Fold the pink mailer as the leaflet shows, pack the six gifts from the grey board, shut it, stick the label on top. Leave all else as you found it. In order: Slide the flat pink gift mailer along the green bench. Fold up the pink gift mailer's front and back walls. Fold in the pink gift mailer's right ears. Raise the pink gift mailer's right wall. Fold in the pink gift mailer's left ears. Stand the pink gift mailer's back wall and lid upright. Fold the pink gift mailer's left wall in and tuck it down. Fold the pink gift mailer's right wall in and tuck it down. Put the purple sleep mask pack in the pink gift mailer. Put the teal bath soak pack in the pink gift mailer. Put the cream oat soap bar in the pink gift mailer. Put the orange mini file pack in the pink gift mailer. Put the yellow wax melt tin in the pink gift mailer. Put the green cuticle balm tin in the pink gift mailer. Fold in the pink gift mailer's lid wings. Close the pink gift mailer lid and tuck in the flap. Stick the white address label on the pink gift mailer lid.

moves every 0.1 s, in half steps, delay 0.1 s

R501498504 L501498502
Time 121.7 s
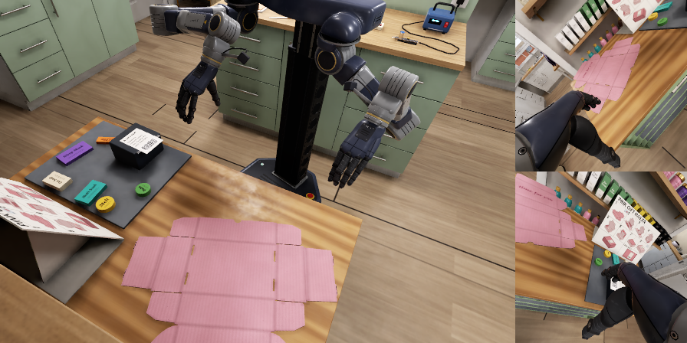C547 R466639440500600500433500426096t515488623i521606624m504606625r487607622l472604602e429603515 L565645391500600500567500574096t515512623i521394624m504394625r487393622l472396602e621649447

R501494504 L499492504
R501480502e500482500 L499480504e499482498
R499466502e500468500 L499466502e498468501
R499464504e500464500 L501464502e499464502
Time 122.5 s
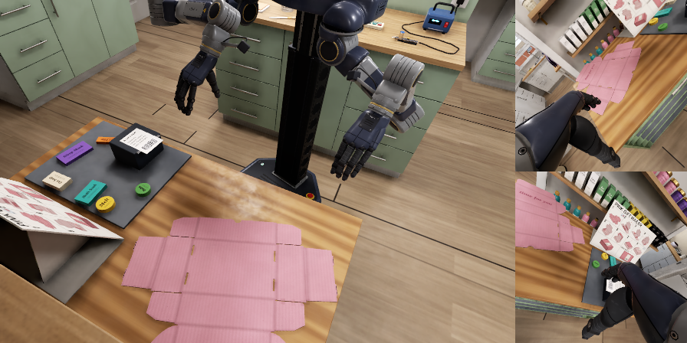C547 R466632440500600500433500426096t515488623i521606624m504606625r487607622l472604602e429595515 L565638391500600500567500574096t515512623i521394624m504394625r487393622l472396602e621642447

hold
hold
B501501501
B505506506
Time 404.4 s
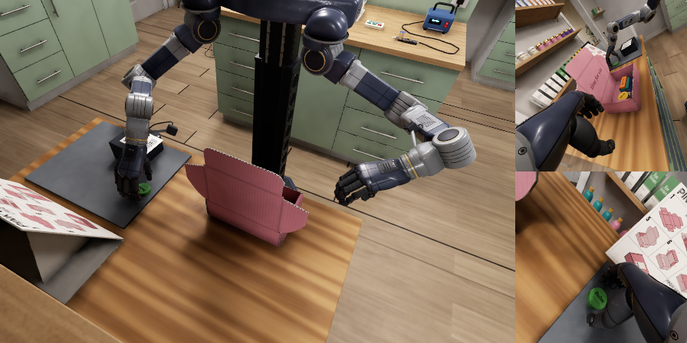C547 R422680397500600500479500402064t515507624i521586625m504586626r487587622l472589609e402649494 L566647369474596499596526505058t515490625i521417625m504416625r487416621l472414609e616632438

hold
hold
Rt500504500i500496500m500496500r500496500l501495500
Rt500505500i500495500m500495500r500495500
Ri500495500m500495500r500495500l500495500
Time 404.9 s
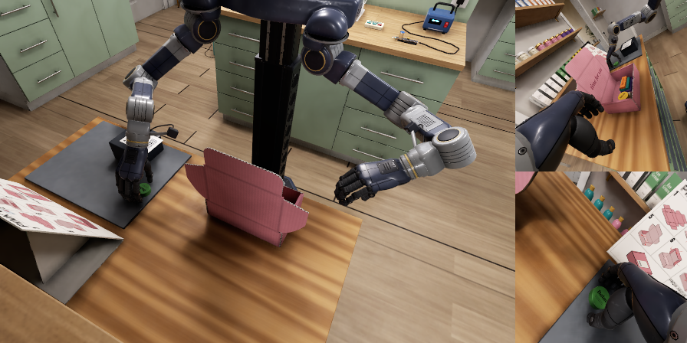C547 R422682397500600500479500402060t515509624i521584625m504585626r487584622l473585609e402650495 L566647369474596499596526505058t515490625i521417625m504416625r487416621l472414609e616632438

Rt500504500i500495500m500495500r500495500l500496500
Rt500504500i500495500m500495500r500495500l500495500
Rt500504500i500495500m500495500r500495500l500495500
Rt500504500i500495500m500495500r500495500l500495500
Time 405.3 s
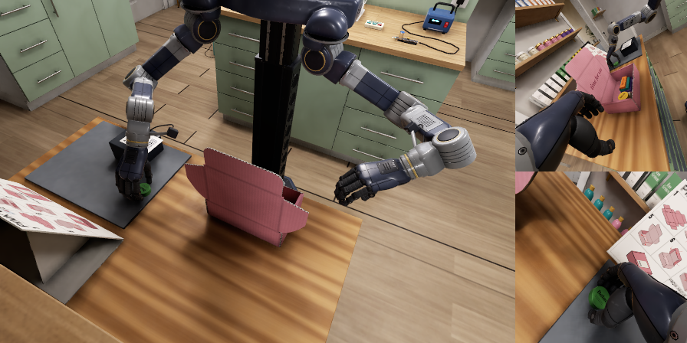C547 R422682397500600500479500402048t515514624i521577625m504578626r487578622l473579609e402650495 L566647369474596499596526505058t515490625i521417625m504416625r487416621l472414609e616632438

Rt500504500i500495500m500495500r500495500l500495500
Rt500504500i500495500m500495500r500495500l500495500
Rt500504500i500495500m500494500r500495500l500495500
Rt500500499i500494500m500499500r500495500l500495500
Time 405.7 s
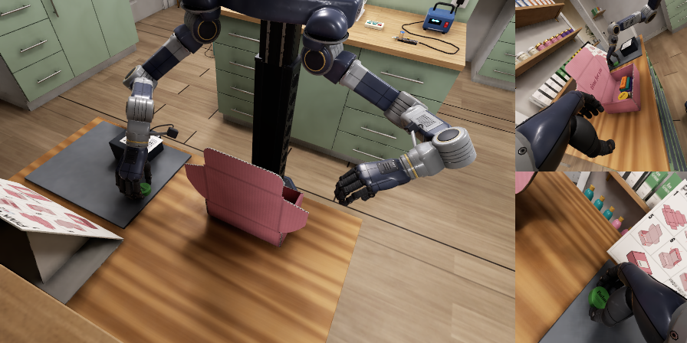C547 R422682397500600500479500402039t515518625i521572626m504573626r487572622l473573609e402650495 L566647369474596499596526505058t515490625i521417625m504416625r487416621l472414609e616632438

Rt501511498i499495499m500497499r500495500l500496500
Rt501522495i499491497m500495498
Rt502531492i499487496m500493497
R501496502t502528492m500492497
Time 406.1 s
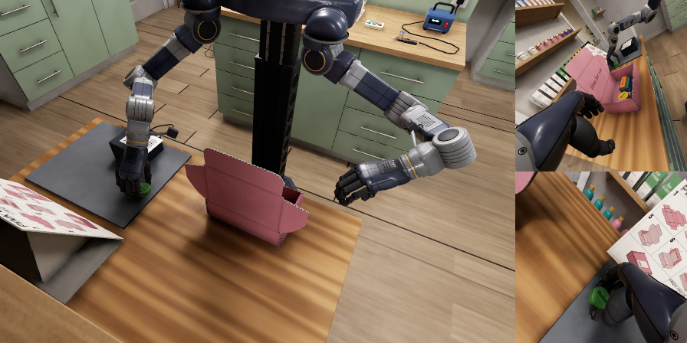C547 R422682397500600500479500402036t515520624i521571625m504572626r487566622l472568609e402650495 L566647369474596499596526505058t515490625i521417625m504416625r487416621l472414609e616632438

R501484502t502527493i500483496m500489497r500499500l500499500
R504468503
R526448506l500499500
R553434510500502500500e494472464
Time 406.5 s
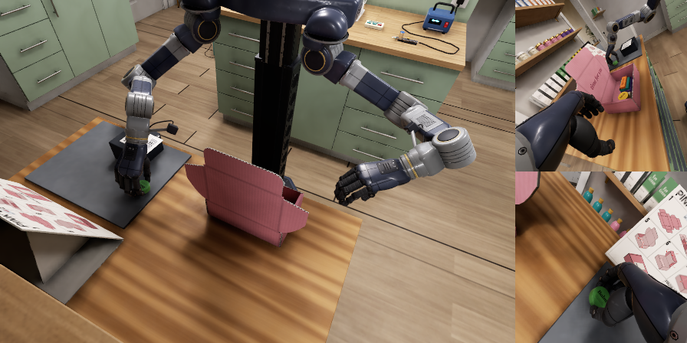C547 R423677397500600500478500402035t515521624i522570626m503573626r488565622l472568609e402649494 L566647369474596499596526505058t515490625i521417625m504416625r487416621l472414609e616632438

R583438514500506500500e503472451
R607452516500508500500e517480440
R620462514500510500500e533482427
R620466511500510500500e545480416
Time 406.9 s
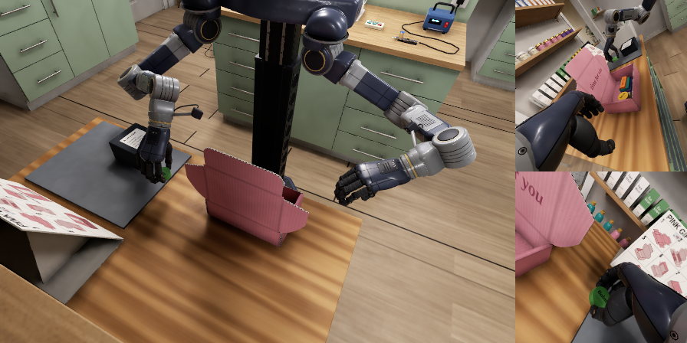C547 R444665400500600500474500403035t515521624i522570626m503572626r488565622l472567609e403644484 L566647369474597499596526505058t515490625i521417625m504416625r487416621l472414609e616631438

R622470501502508499500e558478411
R621476493502508499500e571474409
R621486479500508500500e583472413
R619492467500508500500e594472421
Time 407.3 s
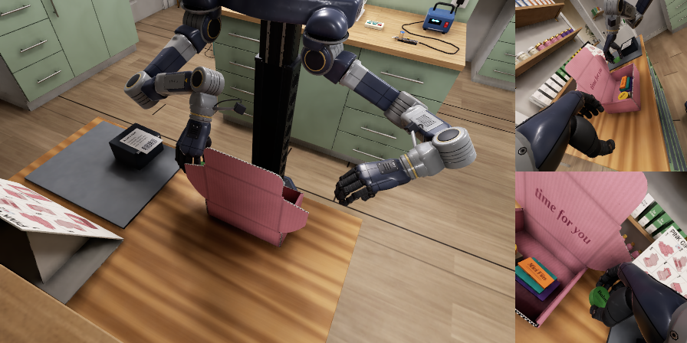C547 R471659399500600500467500406035t515521624i522570626m503572626r488565622l472567609e415639465 L566647369474597499596526505058t515490625i521417625m504416625r487416621l472414609e616631438

R617494460500508500500e601470431
R618496458499508498500e607470441
R617498456497508499500e613466452
R615500455498508501500
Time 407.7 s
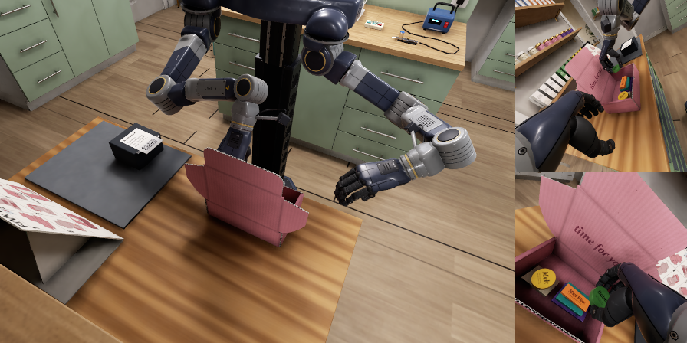C547 R497658390500600501461501408035t515521624i522570626m503572626r488565622l472567609e438632449 L566647369474597499596526505058t515490625i521417625m504416625r487416621l472414609e616632438

R608508459500508500500
R594516464499508498500
R564522476
R533526489497502499500
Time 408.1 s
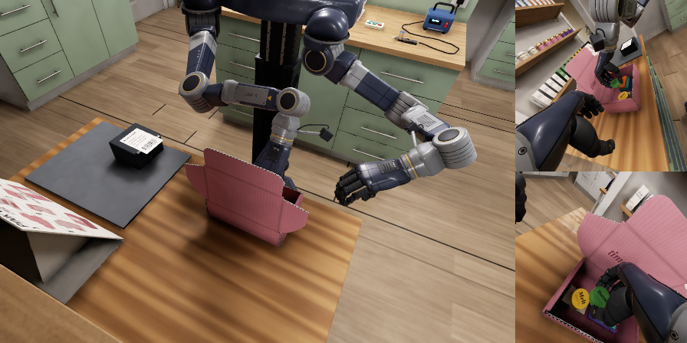C547 R520661381500600501455501411035t515521624i522570626m503572626r488565622l472567609e463626444 L567647369474596499596526505058t515490625i521417625m504416625r487416621l472414609e616631438

R509516495
hold
hold
hold
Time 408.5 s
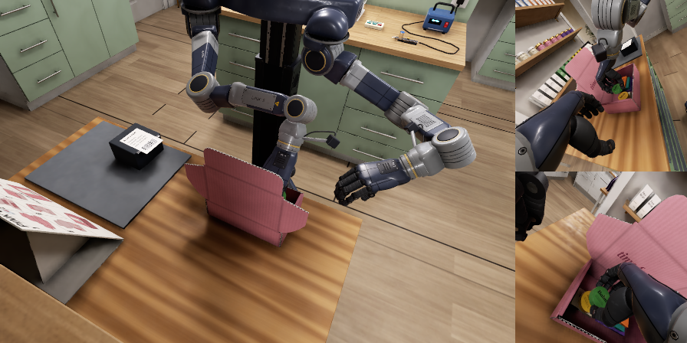C547 R523664380500600500455500411035t515521624i522570626m503572626r488565622l472567609e469626445 L566647369474597499596526505058t515490625i521417625m504416625r487416621l472414609e616631438

R499512503
R499526503
R497538504
R497542504e500514504
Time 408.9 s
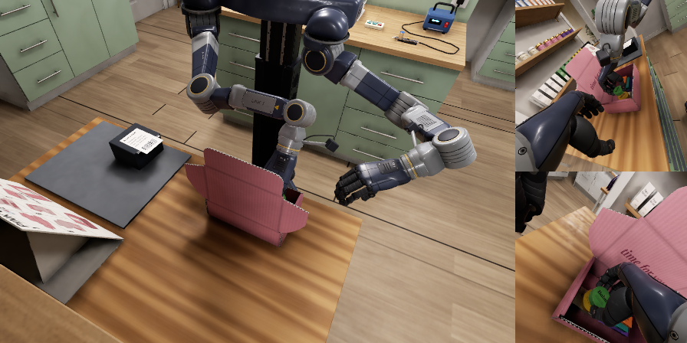C547 R523668380500600500455500411035t515521624i522570626m503572626r488565622l472567609e468628445 L566647369474596499596526505058t515490625i521417625m504416625r487416621l472414609e616631438

R497534504e501508502
R498520501
hold
R499500503
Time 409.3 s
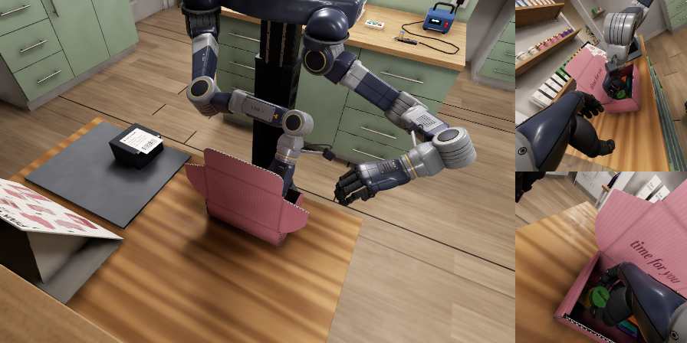C547 R523674379500600500455500411035t515521624i522570626m503572626r488565622l472567609e468630446 L566647369474596499596526505058t515490625i521417625m504416625r487416621l472414609e616632438

R500498504
hold
Rt502521495i498487496m501491497
Rt501507499i499496499m500497499
Rt500499500i500501500m500501500r500501500l500501500
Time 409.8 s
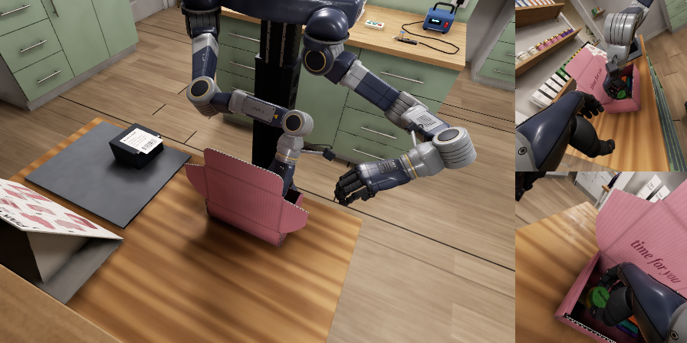C547 R523674380500600500455500411035t515521624i522570625m504572626r488565622l472567609e468630446 L566647369474596499596526505058t515490625i521417625m504416625r487416621l472414609e616631438

Rt500498500i501502500m500502500r500503500l500503500
Rt500497500i501503500m500503500r500504500l500504500
Rt500497500i500504500m500504500r500505500l500505500
Rt500491500i500511500m500510500r500516500l500516500
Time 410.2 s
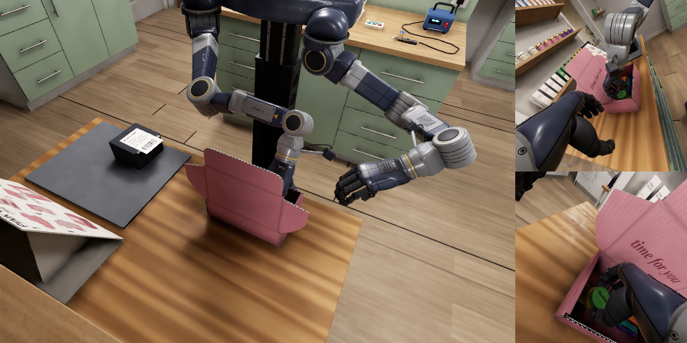C547 R523674380500600500455500411042t515518624i522573626m503575626r487569622l472571609e468630446 L566647369474596499596526505058t515490625i521417625m504416625r487416621l472414609e616631438

Ri499509500m500508500r500513500
Rt500495500r500510500
Rm501501500
hold
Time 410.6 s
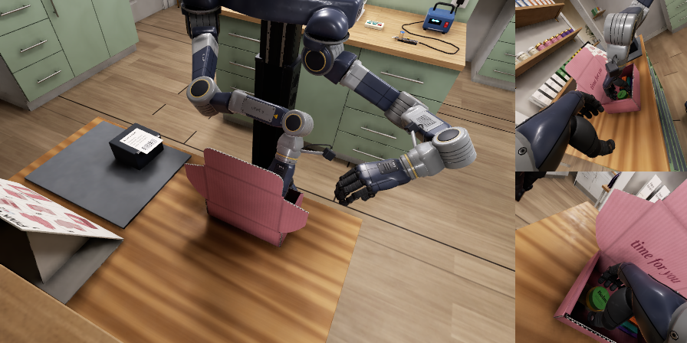C547 R523674380500600500455500411058t515510624i521583626m504584626r487583622l472586609e468630446 L566647369474596499596526505058t515490625i521417625m504416625r487416621l472414609e616631438

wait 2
R499494503
R499490503
R499482503
R497470504
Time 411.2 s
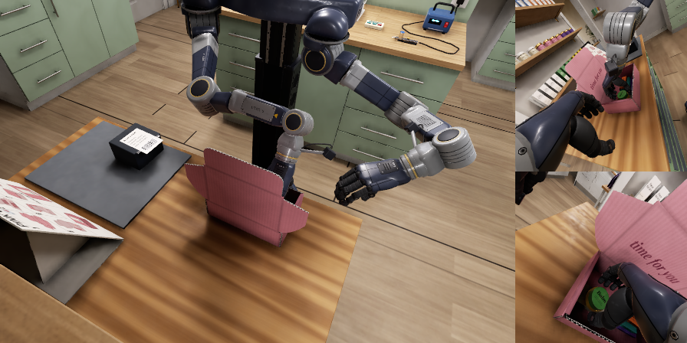C547 R523674380500600500455500411059t515510624i521583626m504584626r487583622l472586609e468630446 L566647369474596499596526505058t515490625i521417625m504416625r487416621l472414609e616631438

R497446504
R491426505498498501500
R472420515496494500500
R449430528493488499500e433490494
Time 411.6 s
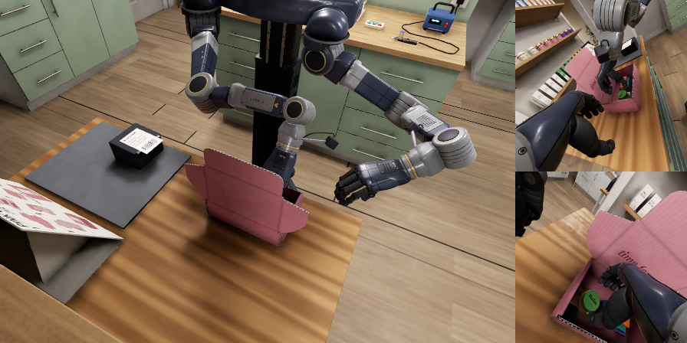C547 R522663380500600499455499410059t515510624i521583626m504584626r487583622l472586609e467626445 L566647369474596499596526505058t515490625i521417625m504416625r487416621l472414609e616631438

R424454540488482500500e397510504
R403476549487476501500e375528521
R391486555487474501500e367540541
R388490557484474500500e366542560
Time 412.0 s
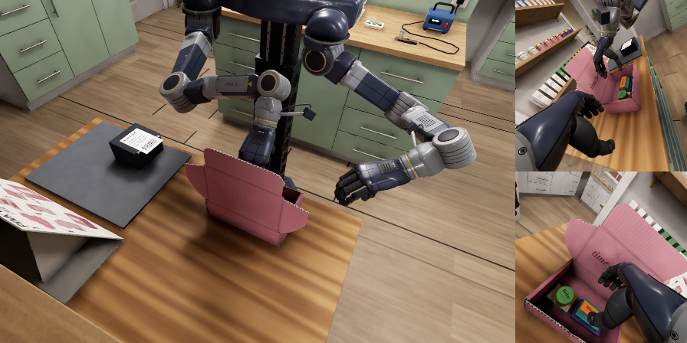C547 R507652387501600491467492406059t515510624i521583626m504584626r487583622l472586609e446628446 L566647369474596499596526505058t515490625i521417625m504416625r487416621l472414609e616632438

R389492559484472500500e368542580
R389492559485472501500e376540598
R388490557484472500500e387540619
R386492558484472500500e400542642
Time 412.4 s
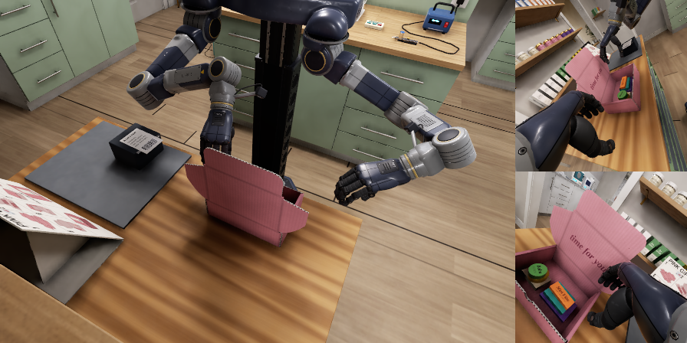C547 R482649398504598479487479403059t515510624i521583626m504584626r487583622l472586609e416637463 L566647369474596499596526505058t515490625i521417625m504416625r487416621l472414609e616632438

R386492558484472500500e421540660
R388490557486472499500e445534670
R387490555486472499500e466526671
R385492552484474500500e487516663
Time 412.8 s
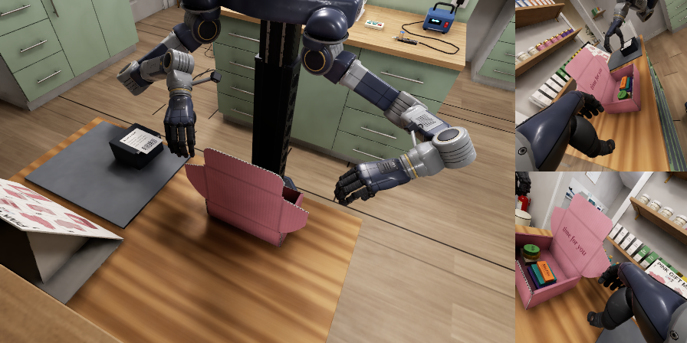C547 R457647410510594468508467406059t515510624i521583626m504584626r487583622l472586609e398646497 L566647369474596499596526505058t515490625i521417625m504416625r487416621l472414609e616631438

R381490545484474500500e502506636
R378488535484472500500
R377486525482472501500
R382486517482474501500
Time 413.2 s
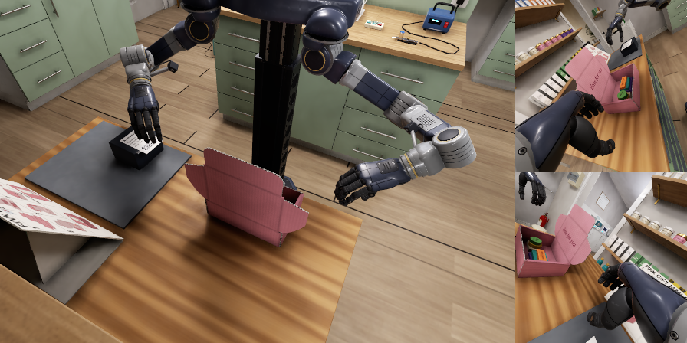C547 R432645419518590459527456414059t515510624i521583626m504584626r487583622l472586609e398648528 L566647369474596499596526505058t515490625i521417625m504416625r487416621l472414609e616632438

R407488513487478501500
R437492510491484500500
R469496506
hold
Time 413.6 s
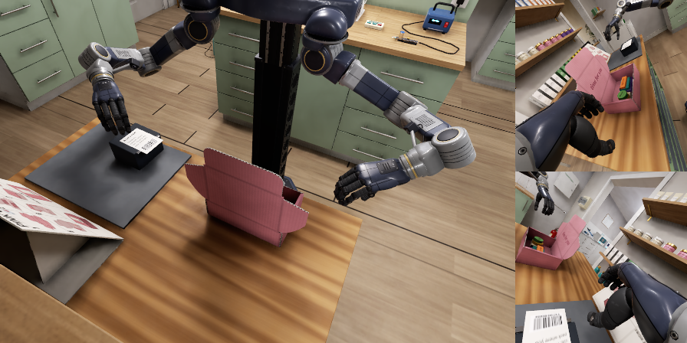C547 R411642421525585453540447425059t515510624i521583626m504584626r487583622l472586609e399650529 L566647369474597499596526505058t515490625i521417625m504416625r487416621l472414609e616632438

hold
hold
hold
hold
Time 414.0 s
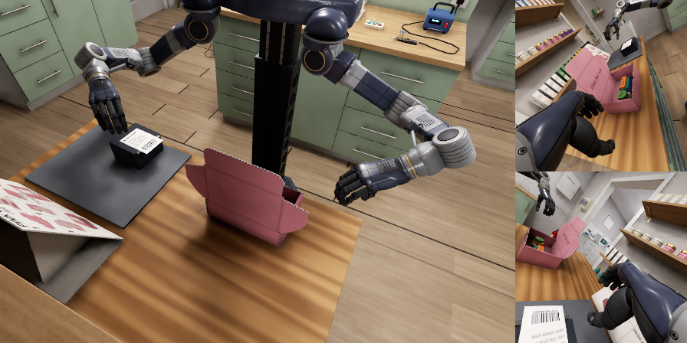C547 R410642421525585453540447425059t515510624i521583626m504584626r487583622l472586609e399649529 L566647369474597499596526505058t515490625i521417625m504416625r487416621l472414609e616632438

R501500502
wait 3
R501500502 B500507500
B499519499
B499533499
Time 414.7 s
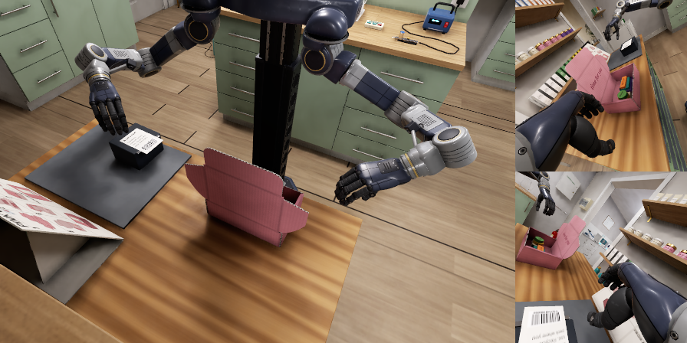C547 R411643421526585453540447425059t515510624i521583626m504584626r487583622l472586609e400649529 L567646369474597499596526505058t515490625i521417625m504416625r487416621l472414609e617632437

B498544499
B498552499
B498557498
B498557498
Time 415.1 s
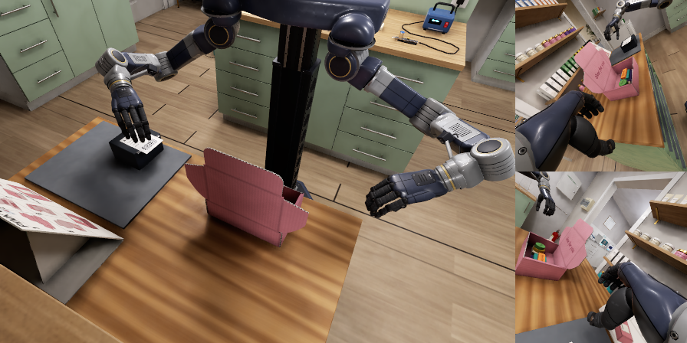C547 R431642413525585453540447425059t515510624i521583626m504584626r487583622l472586609e416649522 L587647360474596499596526505058t515490625i521417625m504416625r487416621l472414609e633632430

B498552499
B498544499
B498533499
B499520499
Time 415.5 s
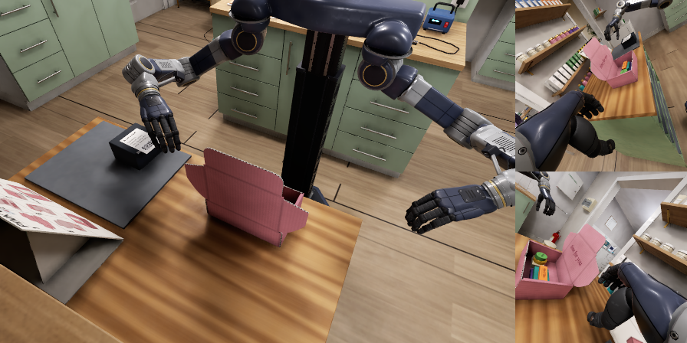C547 R451642404524585453540447425059t515510624i521583626m504584626r487583622l472586609e438650513 L606647351473596499596527504058t515490625i521417625m504416625r487416621l472414609e654632420

hold
hold
hold
hold
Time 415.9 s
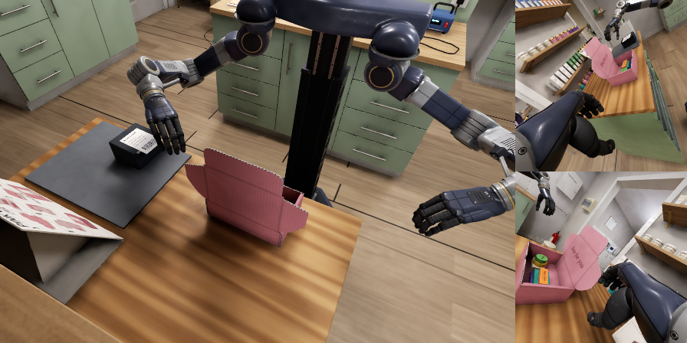C547 R452643404525585453539447425059t515510624i521583626m504584626r487583622l472586609e443650512 L608647350474597499596526504058t515490625i521417625m504416625r487416621l472414609e659632418

hold
hold
hold
hold
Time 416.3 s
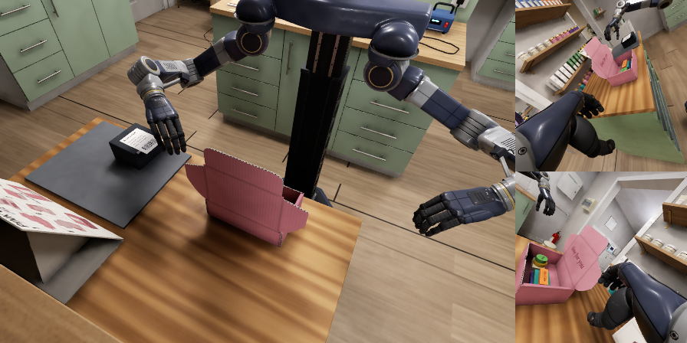C547 R453642403525585453540447425059t515510624i521583626m504584626r487583622l472586609e442650511 L609647350474596499596526504058t515490625i521417625m504416625r487416621l472414609e659632418

hold
Re508514489
Re518530474
Re524538466
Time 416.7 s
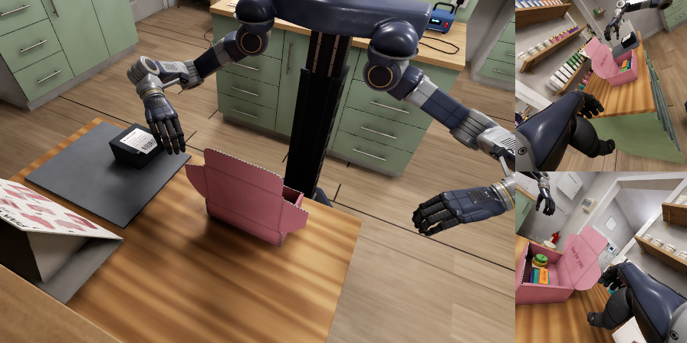C547 R453642404525585453540447425059t515510624i521583626m504584626r487583622l472586609e443651511 L608647350474597499596526504058t515490625i521417625m504416625r487416621l472414609e659632418

Re527536462
Re527534462
Rt500502500i500499500m500498500r500498500l500499500e527530462 Lt500499500i500502500m500502500r500502500l500503500
R498504497493506499500t500506500i500495500m500495500r500495500l500495500 L487500510498494505500t500496500i500505500m500505500r500505500l500507500
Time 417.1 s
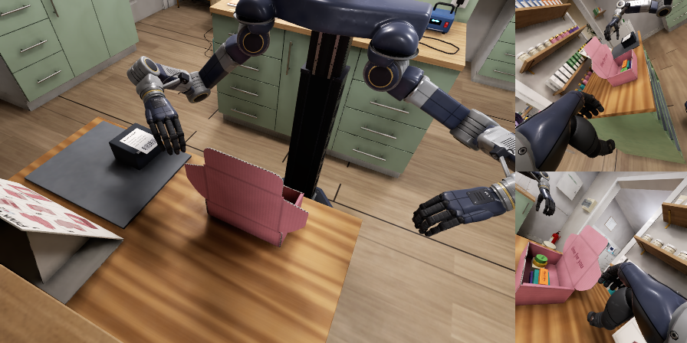C547 R453642404525585453540447425058t515510624i521583626m504584626r487583622l472586609e449659503 L608647350474597499596526504058t515490625i521417625m504416625r487416621l472414609e659632418

R497510486483516498500m500495500 L467502519493484513500i500505500m500505500r500505500
R491520475470532496500t500505500i500495500m500494500r500495500l500496500 L438504533488472523500t500496500i500505500m500505500r500505500l500505500
R487528461456544495500t500504500i500495500m500495500r500495500l500496500 L408504545484462532500t499496500i500504500m500505500r500505500e477602589
R488532454449550494500t500504500 L396506552482456538500t499496500i500503500e453614604
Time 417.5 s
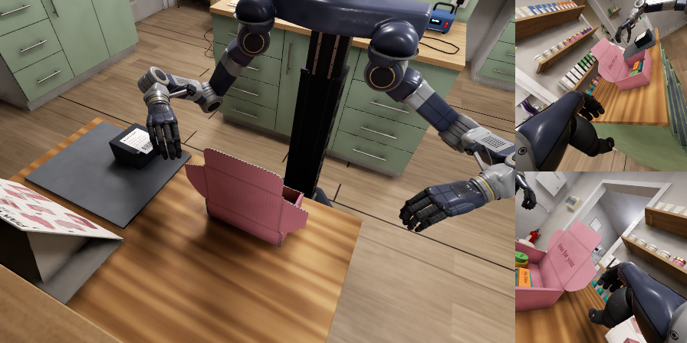C547 R451646398517575436525434430046t515516624i521577626m504577626r487578622l472580609e460668501 L598648354463592488591539517048t515485625i521423625m504422625r487422621l472422609e658641426

R489534451449550494500t500505499i500497499m500498499 L395506550482456538500t499500500i500501500m500501500e423620608
R491528459459542496500t500501500i500499500l500499500 L411504541484464532500t500495500i500503500m500502500e400608591
R497520474473528497500 L436498529488476523500t500498500i500501500m500501500e389588560
R504514482483518498500 L454498521491482517500t501494499i500503500m500502500e368578538
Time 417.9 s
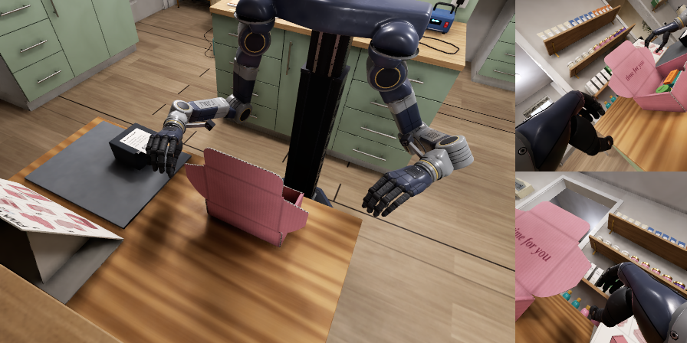C547 R448651387494549413502413451039t515520624i521574625m504574625r487575622l472577609e488680501 L576649363448577464570563535040t515481625i521426625m504426625r487425621l472423609e642666448

R506510483486514499500 L461502520493484516500t500500499i500499500m500499500e345568530
R506508483486514499500 L462504522493486513500t500501500m500499500e328550528
R506508483486514499500 L462502522495486512500
R509508483489512497500 L458502519493484513500
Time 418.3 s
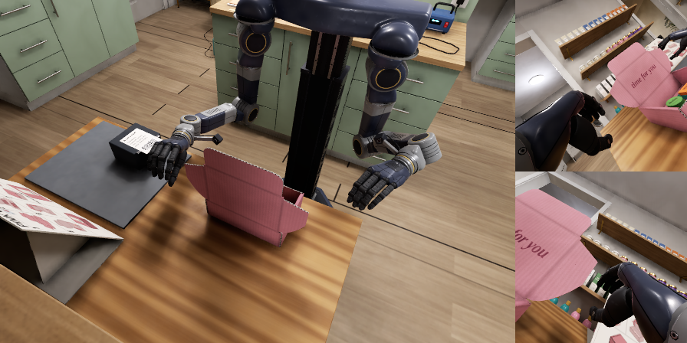C547 R449653383485539409496408461040t515519624i521574626m504574625r487575622l472577609e495681501 L567649366445569453558572539040t515480624i521426625m504425625r487425621l472423609e608680455

R514504488493508499500 L453504519493484513500e320470544
R517502490496504500500 L447506523496486514500e362454561
R517500490497502499500 L447508523496486514500e398446576
R517500490497502499500 L444508522495486512500e429442586
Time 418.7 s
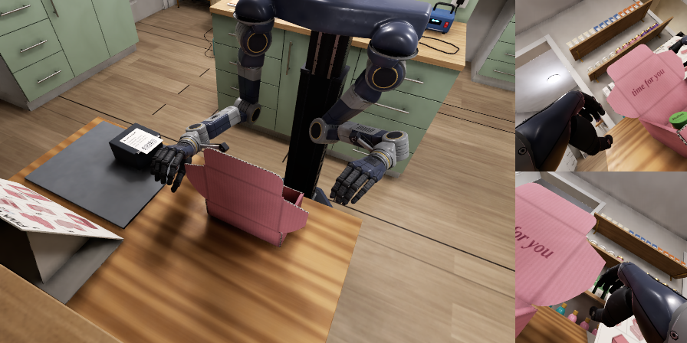C547 R451654380480535408493406466040t515519624i521574626m504574625r487575622l472577609e498681501 L556649369445561443545579542040t515481624i521426625m504425625r487425621l472423609e570675465

R515500494498502501500 L421518524496490509500e451436596
R509500500 L403528523497494506500e463432590
R506496503 L408538513e477450561
R507498508 L430542503e491474528
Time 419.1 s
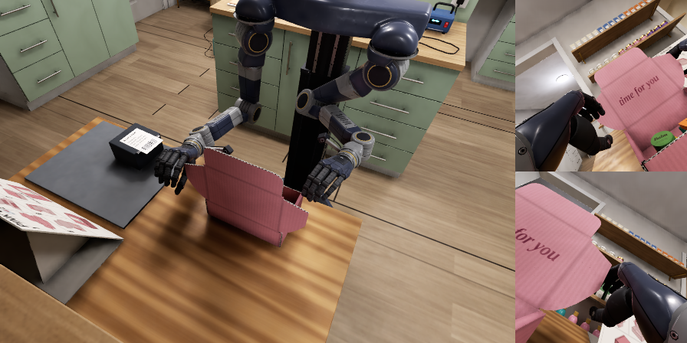C547 R454654379479534408492406467040t515519624i521574626m504574625r487575622l472577609e498681500 L538654374445556437536583542040t515481624i521426625m504425625r487425621l472423609e557661485

R512498514 L461540497500500500500
R516496521 L487534493
R518498524 L500524496
R517498527 L502518499
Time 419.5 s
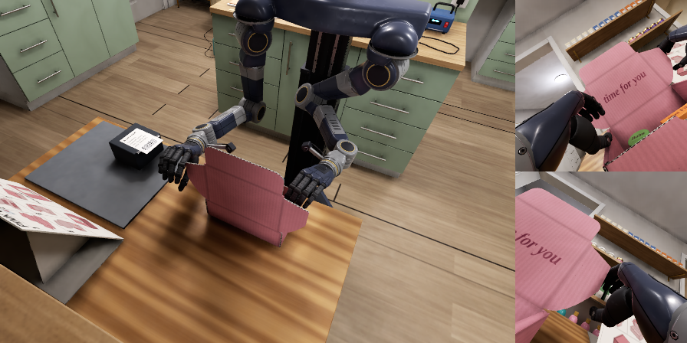C547 R456654382479534408492406467040t515519624i521574626m504574625r487575622l472577609e503681502 L530662373446556437536583542034t516475624i521426625m504425625r487425621l472423609e556658488

R520498528i500501500 Lt499508501
R525500525 Lt499511501
R532502524 L503510496t499514502
R539502524e548492519 Lt500516502
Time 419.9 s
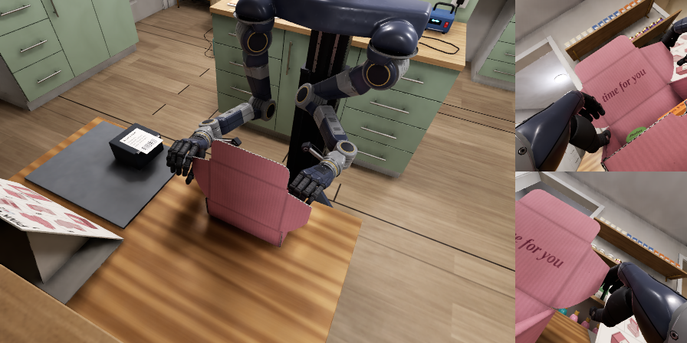C547 R460654388479534408492406467041t515519624i521575626m504574625r487575622l472577609e512680504 L530663373446556437537583542031t515472623i521426625m504425625r487425621l472423609e556658488

R545502518 Lt500517502
R549500509 Lt500519501
R548500500 Lt500521501
R545500495 Lt501522501
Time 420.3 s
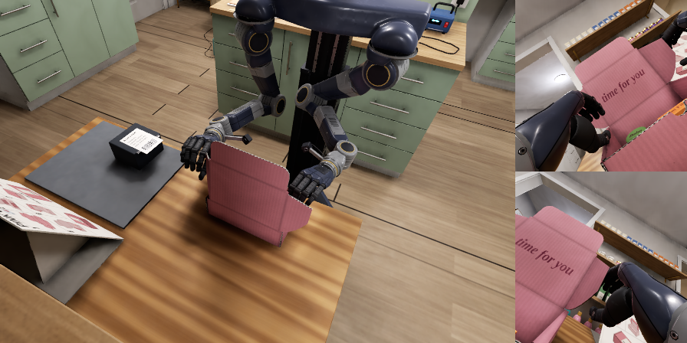C547 R469654392479534408492406467041t515519624i521575626m504574625r487575622l472577609e522678508 L530662373446556437537583542032t515473623i521426625m504425625r487425621l472423609e556658488

R538500490i500499499 Lt501523501
R532498487 Lt501525501
R526496481 Lt501526501
R523496476i501500500 Lt501527501
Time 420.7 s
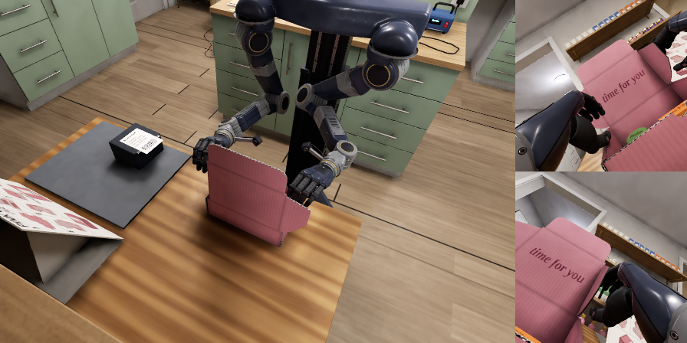C547 R476654390479534408492406467040t515519624i520574625m504574625r487575622l472577609e526676510 L530662373446556437537583542033t515474623i521426625m504425625r487425621l472423609e556658488

R521498472 Lt501529500
R518498471i502499501 Lt502530500
R514500476 Lt503530500
R510500485 Lt506529500
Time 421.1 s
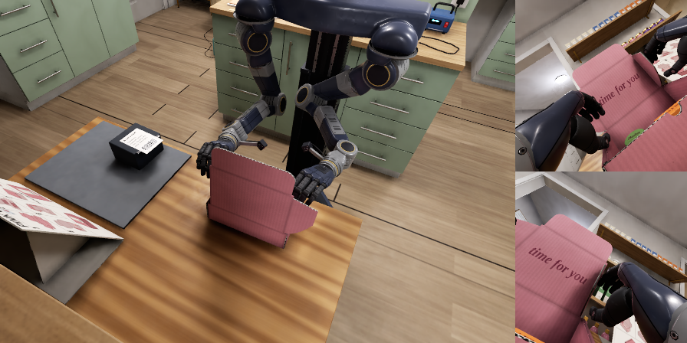C547 R480653385479534408492406467041t515519624i520575625m504574625r487575622l472577609e524678508 L531662373446555437537583542036t511477624i521426625m504425625r487425621l472423609e556658488

R506500499 Lt507529499
R499502514i502498500 Lt508530499
R484502529 Lt508530499
R469502543 Lt507531498
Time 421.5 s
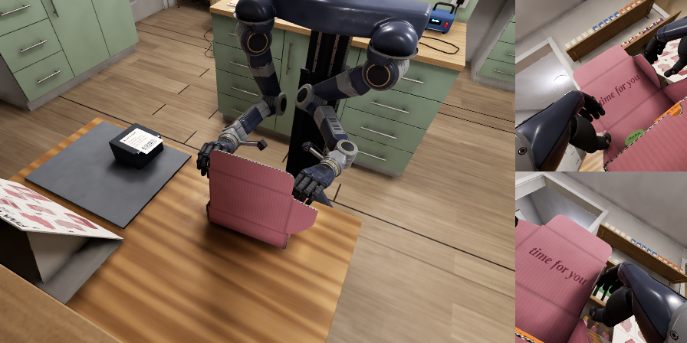C547 R479654386479534408492406467040t515519624i522573626m504574625r487575622l472577609e524677508 L531662373446556437537583542037t514477624i521426625m504425625r487425621l472423609e556658488

R458500551504500500500i500501500 Lt507531498
R454496558508500498500 Lt507531498
R481488573520498495500i499501500e516486537 Lt508530497
R517484580530500492500e533474555 Lt507528497
